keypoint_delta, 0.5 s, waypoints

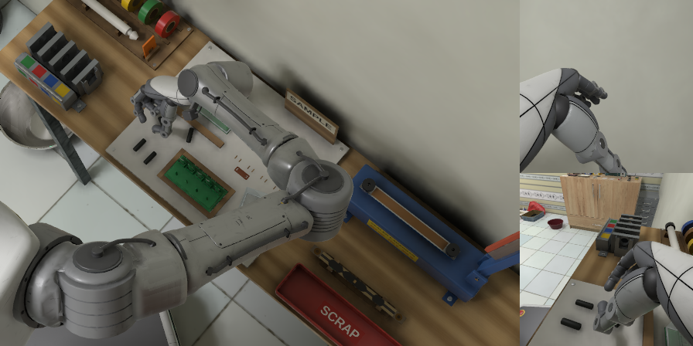R -206 1624 641, -34 85 -40, -76 0 65, 7, tips 17 34 122, 18 68 123, 7 47 80, -11 43 71. L -309 966 661, 96 28 -7, -17 33 -93, 104, tips 9 10 133, 25 -112 135, 7 -113 135, -11 -113 131. Camera 1665, 1 95 32, 100 -1 0

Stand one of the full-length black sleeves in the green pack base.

R493545489480482485487482480t500499500i500500500m500500499r500500500 L500500500500500500500500500
